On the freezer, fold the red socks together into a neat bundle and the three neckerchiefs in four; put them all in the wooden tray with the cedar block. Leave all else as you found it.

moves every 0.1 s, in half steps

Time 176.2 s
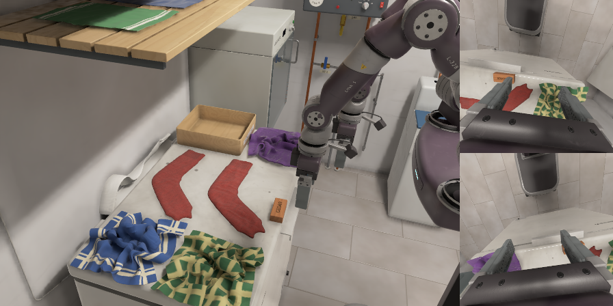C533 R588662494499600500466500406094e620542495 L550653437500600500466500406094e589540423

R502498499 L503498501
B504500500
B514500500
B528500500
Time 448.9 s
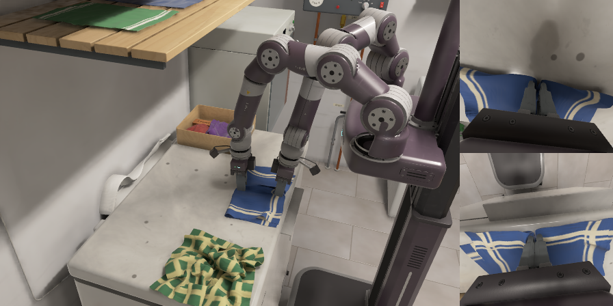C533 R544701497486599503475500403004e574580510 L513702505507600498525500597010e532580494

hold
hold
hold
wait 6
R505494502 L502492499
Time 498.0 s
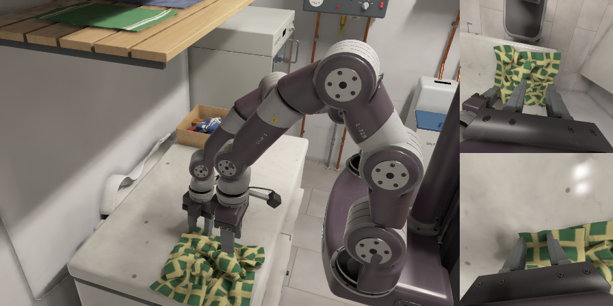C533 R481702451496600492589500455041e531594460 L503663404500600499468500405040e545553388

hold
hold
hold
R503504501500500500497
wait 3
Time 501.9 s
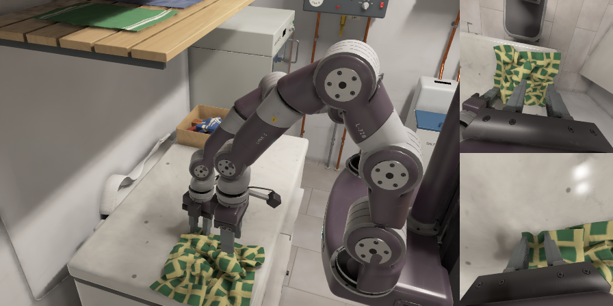C533 R481702451495600493589501455032e531594460 L503663404500600499468500405040e545553388

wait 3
R503506501
hold
hold
R504504500
hold
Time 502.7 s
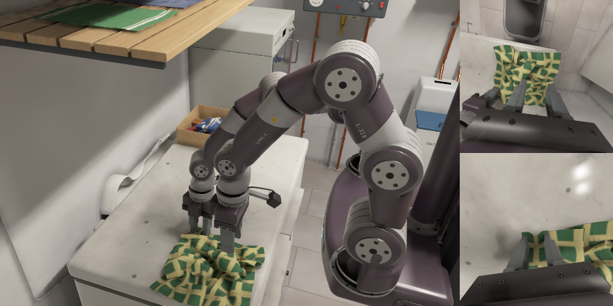C533 R481702451496600493589501455032e531594460 L503663404500600499468500405040e545553388

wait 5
R503506501
hold
hold
R504504500
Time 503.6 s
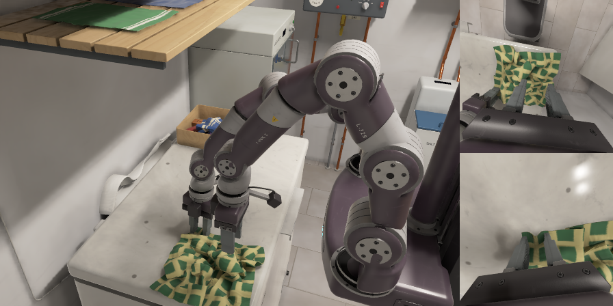C533 R481702451496600493589501455032e531594460 L503663404500600500468500405040e545553388

hold
hold
hold
hold
hold
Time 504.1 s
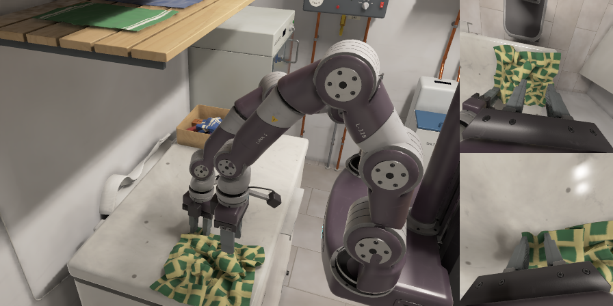C533 R481702451495600493589501455032e531594460 L503663404500600499468500405040e545553388

R503506501499500498496
hold
R504504500
hold
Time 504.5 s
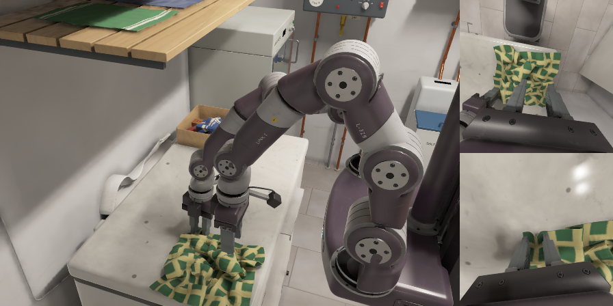C533 R481702451496600492589500455028e531594460 L503663404500600499468500405040e545553388

R504506500500500500497
hold
R504504500497500499497
R504504500497500499490
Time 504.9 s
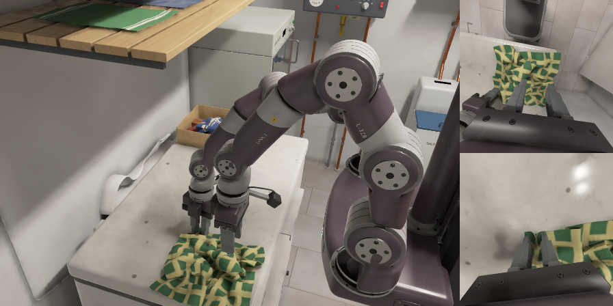C533 R481702451496600492589500455015e531594460 L503663404500600500468500405040e545553388

R503506501500500500497
R503506501500500500506
R503504501
hold
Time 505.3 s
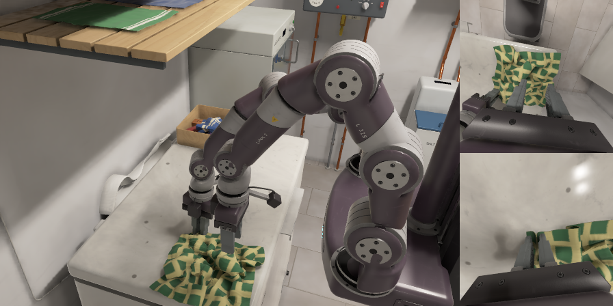C533 R481702451496600492589500455021e531594460 L503663404500600499468500405040e545553388

hold
hold
R504506500500500500497
hold
R504504500499500498497
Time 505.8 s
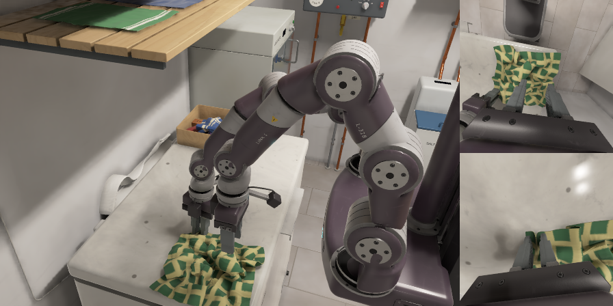C533 R481702451496600492589501455018e531594460 L503663404500600499468500405040e545553388

hold
R503504501500500500497
hold
R504506500500500500497
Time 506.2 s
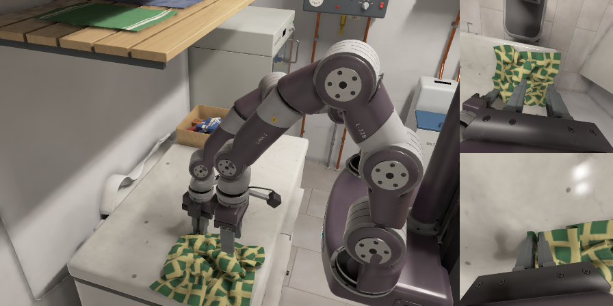C533 R481702451496600492589500455012e531594460 L503663404500600500468500405040e545553388

hold
R504504500500500500497
hold
R503504501497500499504
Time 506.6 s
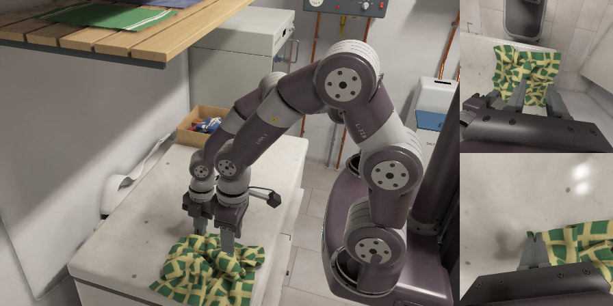C533 R481702451496600493589501455003e531594460 L503663404500600499468500405040e545553388

hold
R503506501500500500495
hold
hold
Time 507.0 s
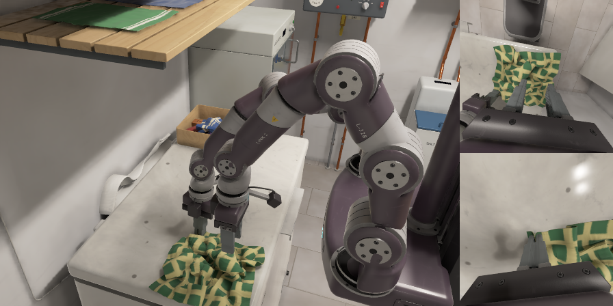C533 R481702451496600492589500455002e531594460 L503663404500600500468500405040e545553388

R503504501
hold
hold
R500494504 L504500507500494500503
R497482511 L505502513501488502500
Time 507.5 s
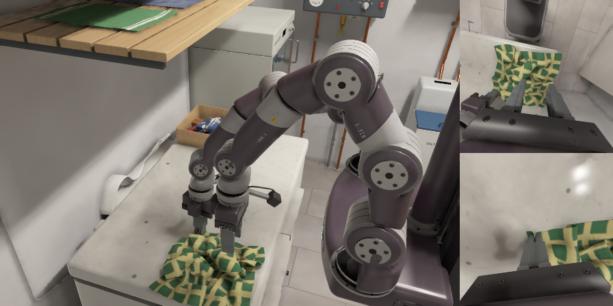C533 R481701452496600492589500455002e531594461 L503663405500600500471500404043e545553388

R493474513 L506502515501486502500
R494474515 L507502517500486500500
R494480517501502502500 L507502517500484500500
R488486520502504504500 L505504518501484502500
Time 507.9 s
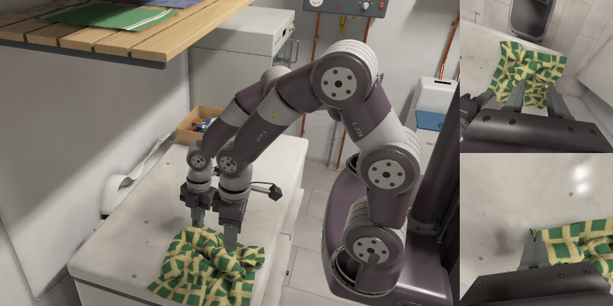C533 R479697455495600492589501454002e532591463 L504664408499600500482500402043e545553389

R486488524501506506500 L506504519499484503500
R487488526501506506500 L507504521499482503500
R486488528501506506500 L508506523501482502500
R485490531502506508500 L508506523501482502500
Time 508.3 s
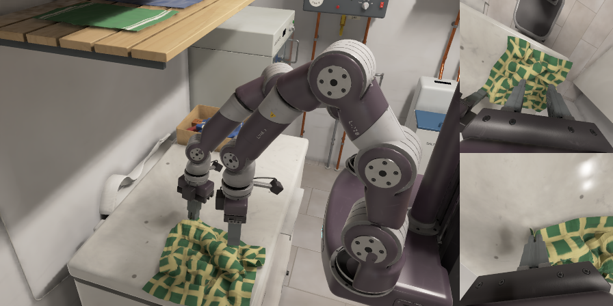C533 R475694461490599494586505450002e532590466 L505665413498600499495499400043e545554392

R483490535502506508500 L508506523501480502500
R484490536504506507500 L506506524501480502500
R482492537504506507500 L507506526501480502500
R482494537502508508500 L507506526501480502500
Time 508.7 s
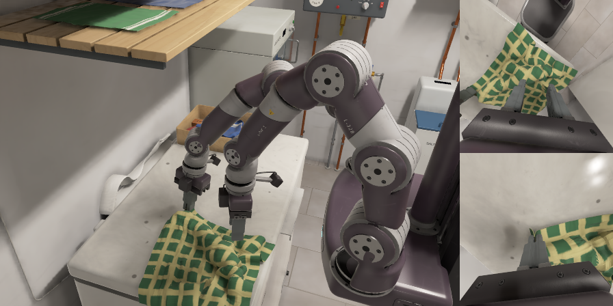C533 R471693469485599496584511446002e532590469 L506667419497600499511499401043e544555395

R483494539502508508500 L509506525501480502500
R483494539502506508500 L509508525501480502500
R484496536502506508500 L510508526501480502500
R483498535502508508500 L508508527500482500500
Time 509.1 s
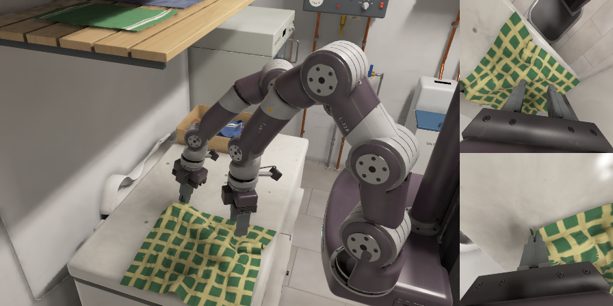C533 R467692478479598498580516442002e532591473 L508669424496600498526500404043e544556398

R483498535502506508500 L508508527500482500500
R484498536502506508500 L508510527501480502500
R484498534502506508500 L509510529501480502500
R484498534502506508500 L509508529501480502500
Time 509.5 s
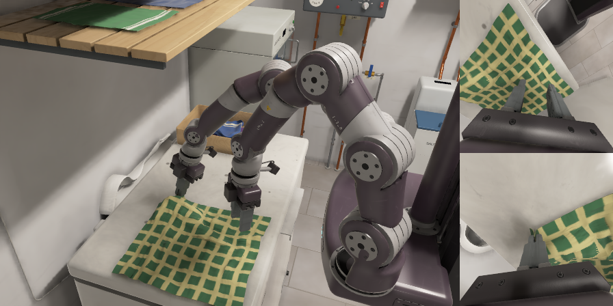C533 R463692486474596500576521439002e531592477 L509671431496600498541500409043e543558403

R484500534501506506500 L510508526500480500500
R486500533501506506500 L510510526500482500500
R488500532502504508500 L508510527501482502500
R487500530502504508500 L508510527499482503500
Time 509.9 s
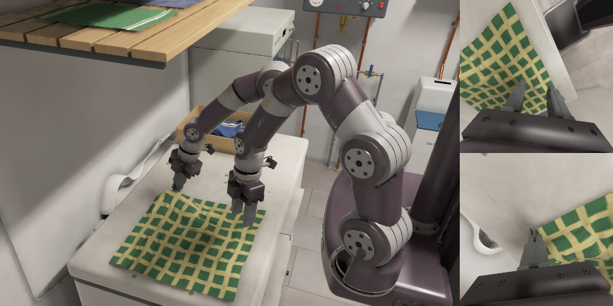C533 R459693493469595502573525436002e531594481 L511674437495600497554500416043e542561408

R487502530501506506500 L510510526498484501500
R489502529501506506500 L509508525501484502500
R489502529501504506500 L509508525501484502500
R489502526501504506500 L508508523500484500500
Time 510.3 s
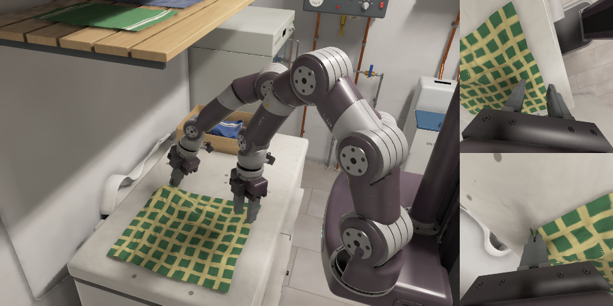C533 R456693500465594504569529434002e531597484 L512676443495600495564500423043e542563412

R490504524501504506500 L508508523500486500500
R491502521501504506500 L507508521501488502500
R496500514
L503500501
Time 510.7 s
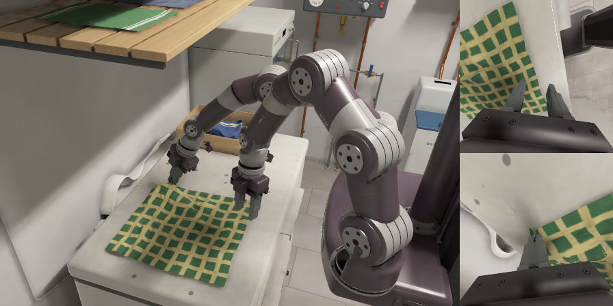C533 R455694504462592505567531432002e530599486 L513678447495600495569500428043e542565416

hold
R501498497
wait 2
R501498497
hold
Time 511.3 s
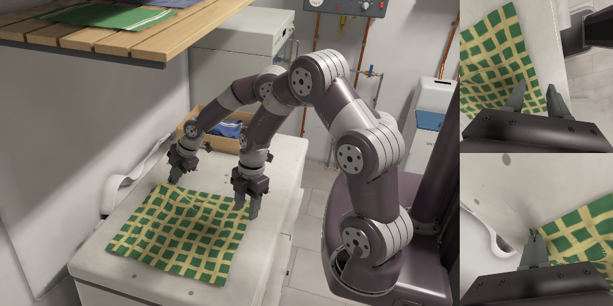C533 R454694504462592505567531432002e530599486 L513678447495600495569500428043e542565416

hold
hold
R502498499500498500500 L496498493502508499500
R502498499502496499500 L491498487502518499500
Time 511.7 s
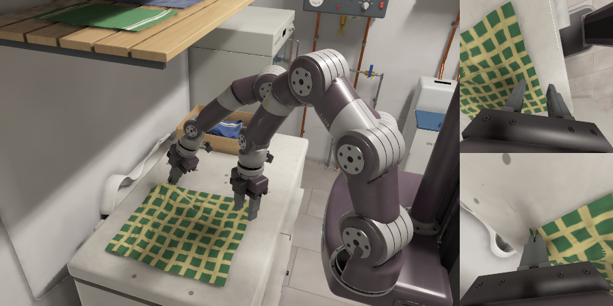C533 R455694504462593505568531433002e530599486 L512677446495600496566500425043e542565415

R502498499504494498500 L490500485500524500500
R501500497503494496500 L490500485499524498500
R502500499501494497500 L487498484499526498500
R500500500502494499500 L486498483502526499500
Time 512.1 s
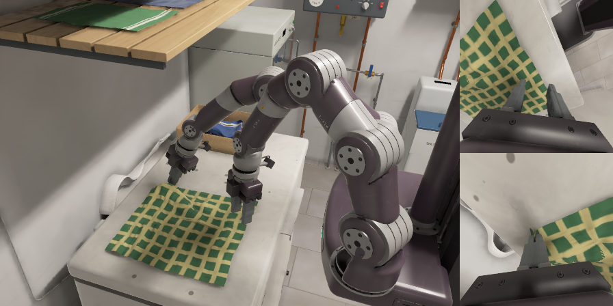C533 R454695504464593504571530436002e530600486 L510678443495600496552499415043e540565413

R500502500502494499500 L486498483502526499500
R500504500503492496500 L485498485500528500500
R500504500503492496500 L482500485500530500500
R498504501504494498500 L482500485500530500500
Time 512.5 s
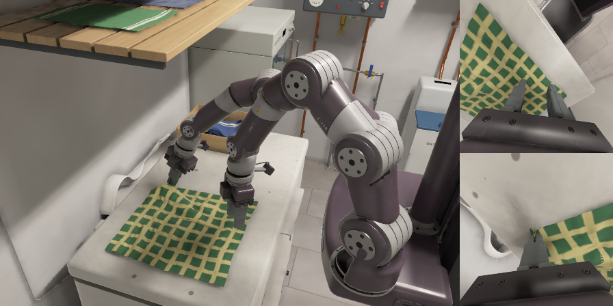C533 R454696504466594504575530441002e529602487 L506678440495600498532500405043e538564411

R498504501504494498500 L482498485499530498500
R498504501504492498500 L482498485501530497500
R496504500503492496500 L482498485502532499500
R496506500503492496527 L481498486500532500500
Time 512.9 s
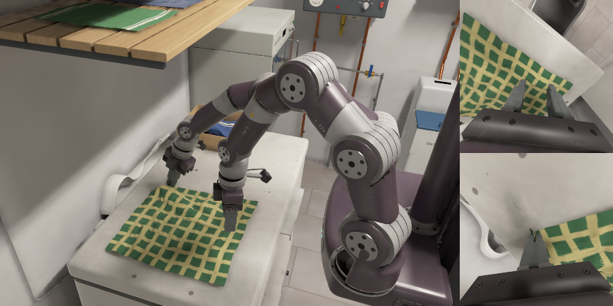C533 R453698505469595504579529446002e528605487 L501678436496600500506500400043e535565409

R494504501502494499500 L480500484500532500500
R495500503 L480500484502534499500
R496486502500498500500 L478500485500534500500
R500472500500498500514 L479500487500534500500
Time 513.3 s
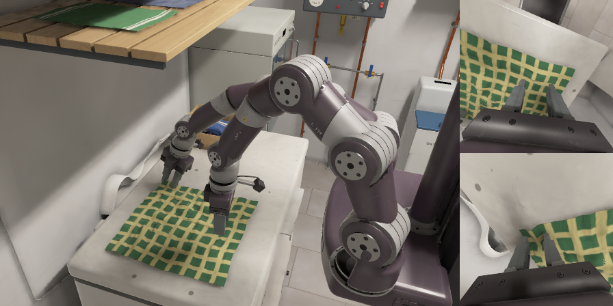C533 R452696505469595504581529449042e527606487 L496678433497600501480500402043e532565407

R504466498500500500500 L477500488500534500500
R507468496 L474500487500534500500
R511470494 L474502487501534502500
R513470495 L473502488501534502500
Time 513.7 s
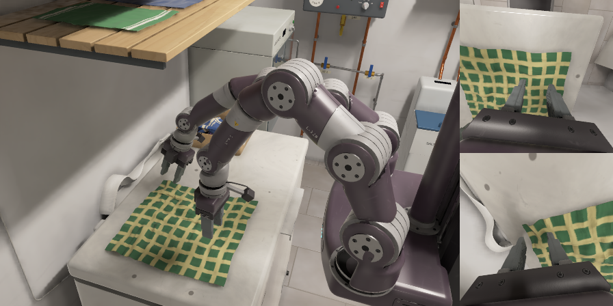C533 R453690504469595504581529448043e529601487 L490679430497600502455501411043e529567406

R513476495 L473502488498536501500
R516484496501498497500 L473504488498536501500
R518488495499496494500 L472504490501534502500
R520490491499494494500 L472504490501534502500
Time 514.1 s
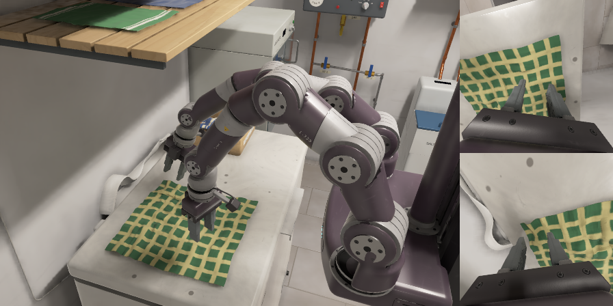C533 R456687503471596503582526450043e531596486 L483680428498600503432501426043e525569404

R522492490499494494500 L472504490500534500500
R525492491498494492500 L472504490500534500500
R526494493498494492500 L475504491501534502500
R525494491498494492500 L476504493501534502500
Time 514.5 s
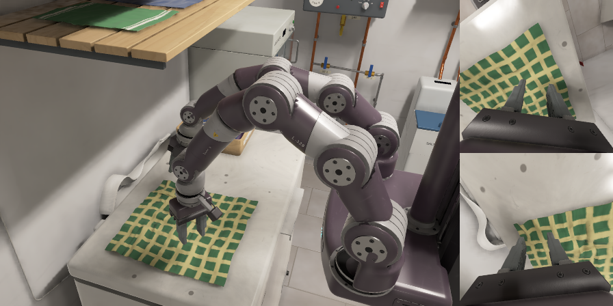C533 R461685502476597501586521454043e532593486 L477681426499600503415501447043e521572403

R526496490498494492500 L475504496500534500500
R526496490501494493500 L475504496500534500500
R525496491501494493500 L477506495501532502500
R525496491499494494500 L477506496501532502500
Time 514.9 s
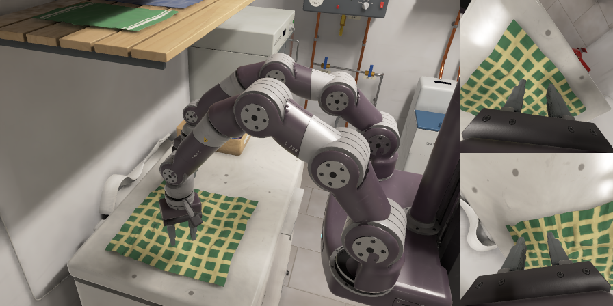C533 R466685500482598499589516458043e533590485 L471683425500600504405501470043e517575403

R523498492499494494500 L477506496503532501500
R523498492498494492500 L477506496503530501500
R523500492498496492500 L478508498501530502500
R523502492498498492500 L477508499501530502500
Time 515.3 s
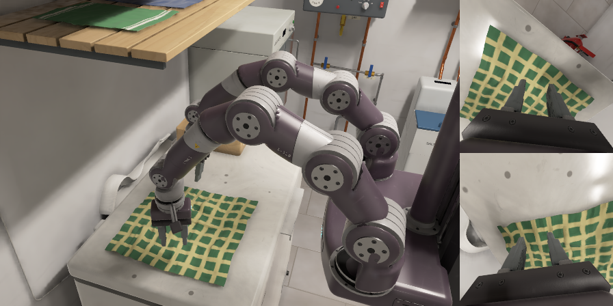C533 R471685498487599498591511461043e534589485 L466685425501600505400501494043e513579403

R523504492496496493500 L478508498503528501500
R521504493496496493500 L481508499503528501500
R519504494499496494500 L481508499501528502500
R519504494499496494500 L481508499501526502500
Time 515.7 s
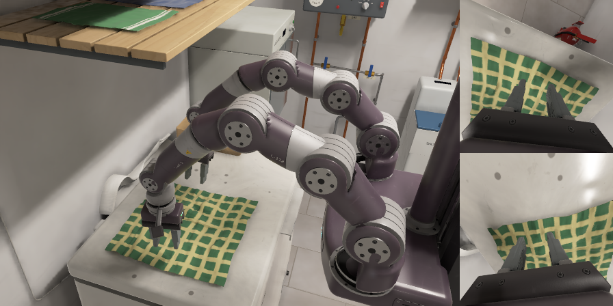C533 R475687496492600495593506464043e535589485 L461687425502600506401501516043e509583402

R519504494497498495500 L482508501503526501500
R519506494497498495500 L482506501503524501500
R518506492499496494500 L484506500500522500500
R517506493499498494500 L487506501500520500500
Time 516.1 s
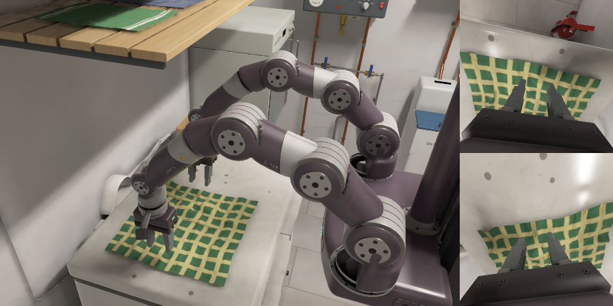C533 R479688495497600494594501466043e535589485 L457689425503600506406501534043e506587402

L493504499501514502500
R504500500 L498500501
hold
hold
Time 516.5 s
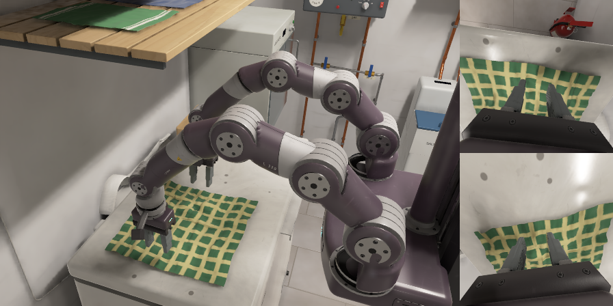C533 R480689495498600493594500465043e535589485 L456689425503600507407500538043e505588403

R508508498500498500500 L505508493500498500500
R513518495 L509516488500496500500
R515522494 L511522487500496500500
R516524496 L509524488500496500500
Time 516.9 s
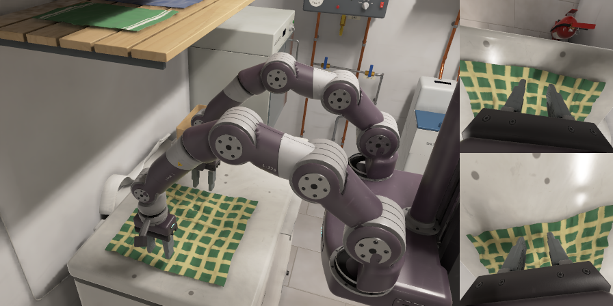C533 R482693494498600493594500466043e534590485 L457693423503600507406500535043e505589402

R512528498 L508528489500496500500
R510528497 L505526493
R508526498 L504526495
R506522499501500502500 L504522495
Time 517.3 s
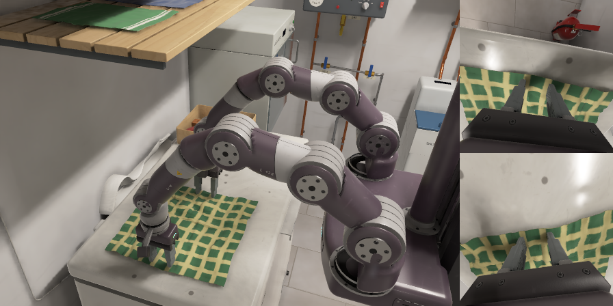C533 R483699494498600493594500466043e533593485 L458700422503600507406500534043e503593402

R504512500 L504512495
hold
hold
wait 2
R502502499 L503502501
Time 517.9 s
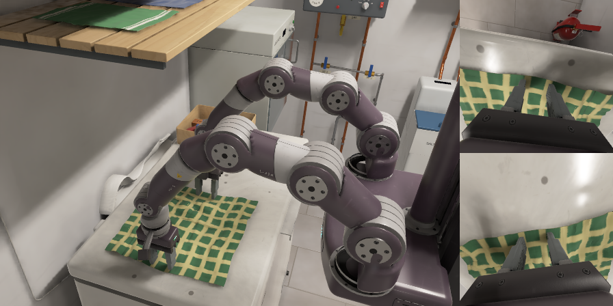C533 R484700494497600494594500466043e533594485 L458701421503600507406500534043e503594402

R502504499 L503504501
R502504499 L502504499
R502504499 L502504499
R502504499 L503506501
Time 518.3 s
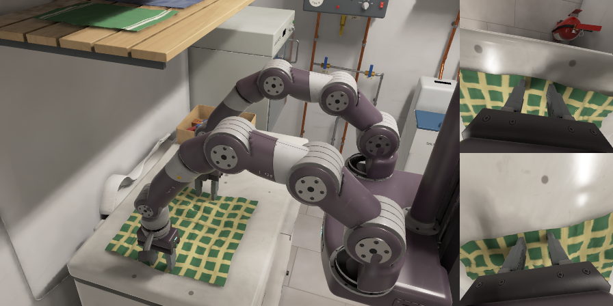C533 R484702494497600494594500466043e533595485 L458702421503600507406500534043e503595402

R502504499 L503506501
R502506499 L503506501
hold
R502506499
